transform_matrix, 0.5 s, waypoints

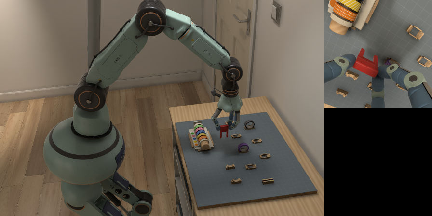R 490 47 141, 1 0 -100, 97 25 1, 23, tips 0 -43 147, 7 4 147, -6 4 146. Base. Camera 416 -1188 1041, -13 83 -55, 99 12 -6
matrix: -0.248 0.969 0.009 0.490 0.969 0.248 -0.002 0.047 -0.005 0.008 -1.000 0.141; gripper: 0.023; thumb: 0.000 -0.043 0.147; index: 0.007 0.004 0.147; middle: -0.006 0.004 0.146
base: 0.000 0.000 0.000

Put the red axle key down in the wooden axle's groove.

matrix: -0.248 0.969 -0.004 0.383 0.969 0.249 0.008 0.164 0.009 -0.002 -1.000 0.137; gripper: 0.008; thumb: 0.000 -0.039 0.147; index: 0.004 0.003 0.145; middle: -0.002 0.001 0.144
